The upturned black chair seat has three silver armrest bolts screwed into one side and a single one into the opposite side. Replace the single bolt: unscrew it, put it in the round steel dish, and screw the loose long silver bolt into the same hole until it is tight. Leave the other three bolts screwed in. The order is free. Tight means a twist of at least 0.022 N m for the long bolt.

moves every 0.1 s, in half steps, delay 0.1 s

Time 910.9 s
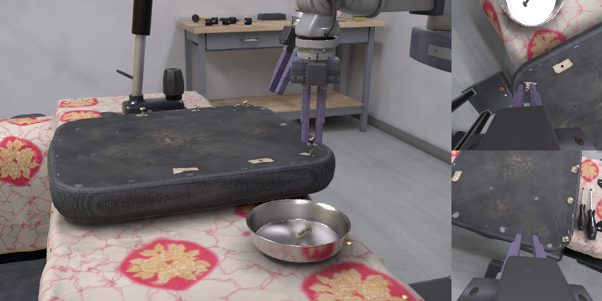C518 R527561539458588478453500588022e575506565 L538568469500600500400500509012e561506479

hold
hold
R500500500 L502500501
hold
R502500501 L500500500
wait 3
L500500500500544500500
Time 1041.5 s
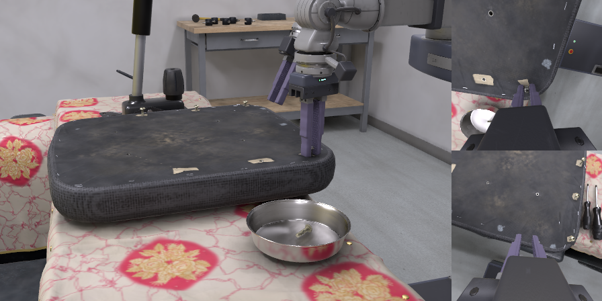C518 R527567539458588478453500588022e575511565 L538574469500600500593500536012e561511478

L500498503500616500500
L500498503500618500500
L500498503500616500500
L500498503500616500500
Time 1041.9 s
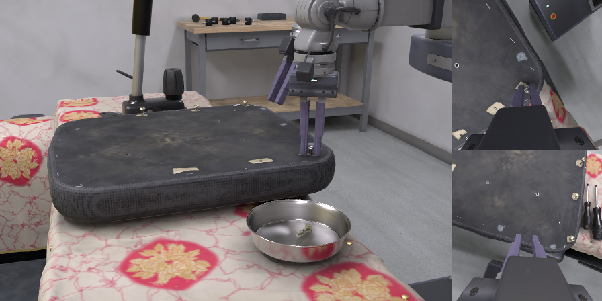C518 R527567539458588478453500588022e575511565 L537574469500600500590500455012e561511479

L502498501500608500500
L502498501500570500500
L502498501500528500500
hold
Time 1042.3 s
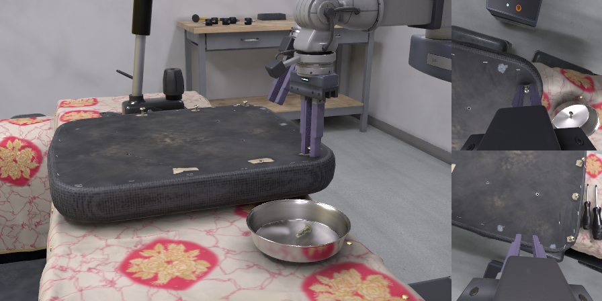C518 R527567539458588478453500588022e575511565 L537574469500600500555500417012e561511479

hold
L502498501502496501506
L502498501500488500500
L502498501500450500500
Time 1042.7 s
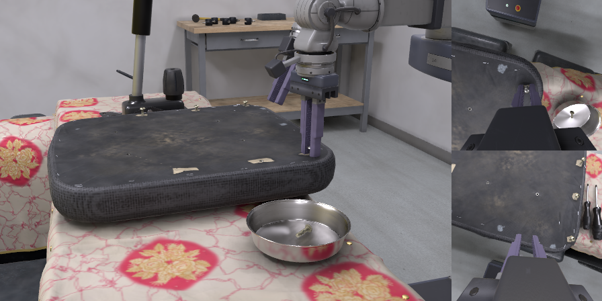C518 R527567539458588478453500588022e575511565 L537574469500600500558500419012e561511478

L500498503500410500500
L502498501499390502500
L500498500500384500500
L500498500500384500500
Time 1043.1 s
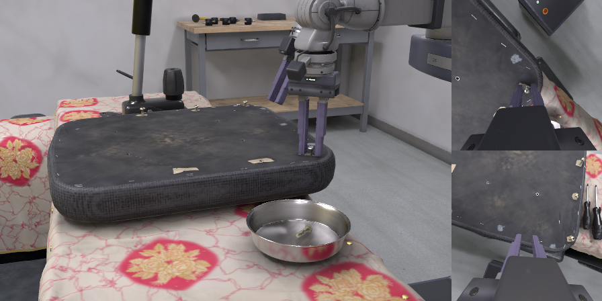C518 R527567539458588478453500588022e575511565 L538574469500600500597500477018e561511479

L500498500500384500500
L500498500500384500500
L500498500500384500500
L502498501500386500500
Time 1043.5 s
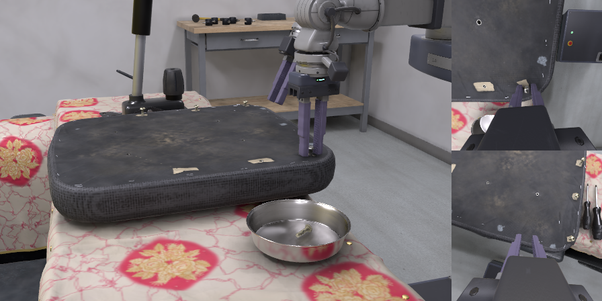C518 R527567539458588478453500588022e575511565 L537574469500600500582500557018e561511478

L502498501500386500500
L500498500500384500500
L500498500500382500500
L500498500500382500500
